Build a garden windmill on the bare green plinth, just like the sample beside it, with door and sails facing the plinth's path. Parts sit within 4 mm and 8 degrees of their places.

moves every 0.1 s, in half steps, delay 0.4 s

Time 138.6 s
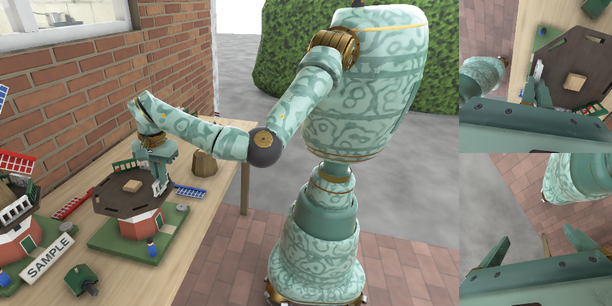C531 R622651555500600500445500416110e667594498 L450613399501600500404501527007e517571377

hold
L500502500
L500506500
L500508500
L500508500
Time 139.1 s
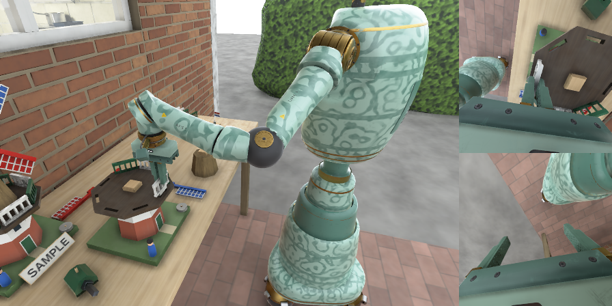C531 R622651555500600500445500416110e667594498 L451613399501600500404501527007e517571376

L500510500
L500510500
L500510500
L499510502e501512509
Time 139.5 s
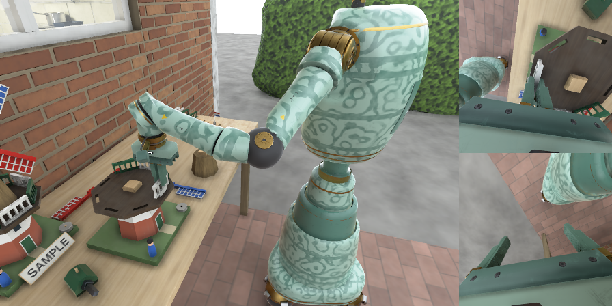C531 R622651555500600500445500416110e667594498 L451614399501600500404501527007e518572377

L501506503
L500502500
hold
hold
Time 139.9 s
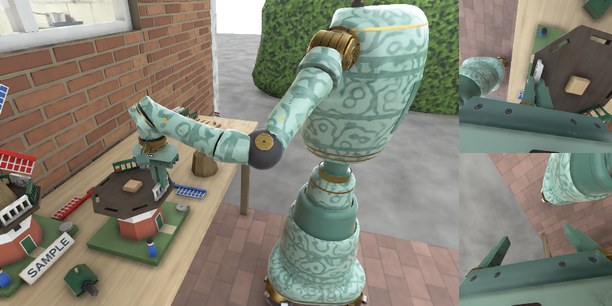C531 R622651555500600500445500416110e667594498 L450617399501600500404501527007e518573378

L500500500500502500519
hold
hold
hold
hold
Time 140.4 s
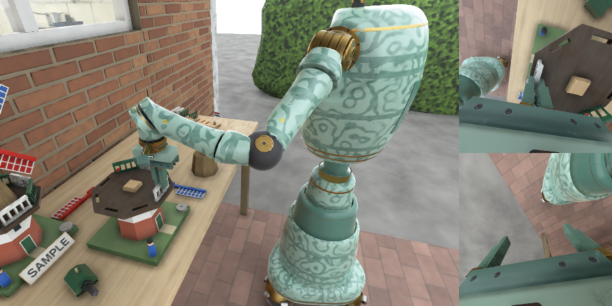C531 R622651555500600500445500416110e667594498 L450617399501600500404501527007e518574378

hold
L500486500
L500470500500498500500
L493456502500490500500
L483450507500482500505
L470448515500474500500
